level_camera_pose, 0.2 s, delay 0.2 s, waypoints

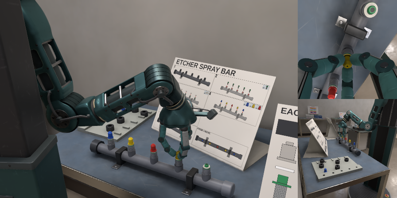R 56 454 729, 0 100 0, -66 0 -75, 11, tips 0 -14 152, 12 7 152, -12 7 152. Base. Camera 556, -2 37 93, 100 6 0
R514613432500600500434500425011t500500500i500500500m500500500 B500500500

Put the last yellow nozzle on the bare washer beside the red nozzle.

R514610432500600500434500425017t500497500i503502500m497501500
